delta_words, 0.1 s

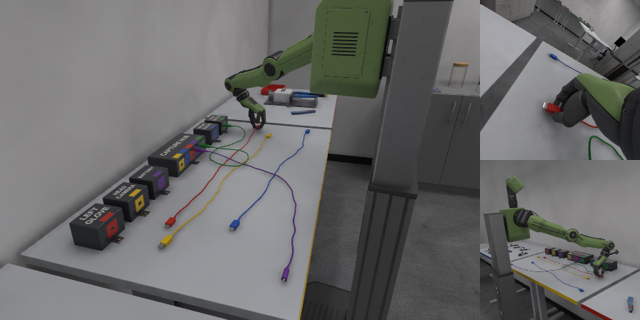R 76 493 1471, 3 100 2, 87 -2 -50, 9, tips 15 34 124, 24 60 125, 6 57 125, -10 41 58. Base. Camera 517, 0 41 91, 100 1 0

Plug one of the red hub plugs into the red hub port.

R up 24 tipnear 2 cw 1 tipright 1 close 9t502519493i498490497m500492496r500501498 B500500500
